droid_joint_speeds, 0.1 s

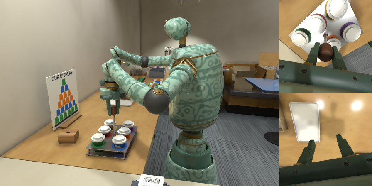R joints 91 25 -66 88 135 -140 99, 541 -129 197, 0 0 -100, -24 97 0, 55. L joints 55 71 -33 121 137 -137 -136, 407 367 166, 1 0 -100, -78 -63 0, 31. Torso joints 273. Base. Camera 113 1218 518, 18 -94 -28, -98 -19 -1

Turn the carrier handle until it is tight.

[-0.01, -0.01, 0.00, -0.03, -0.01, 0.00, -0.01, 0.50, -0.09, -0.07, 0.12, -0.01, 0.05, -0.15, -0.26, 0.62, 0.000, 0.000, 0.000, 0.00]
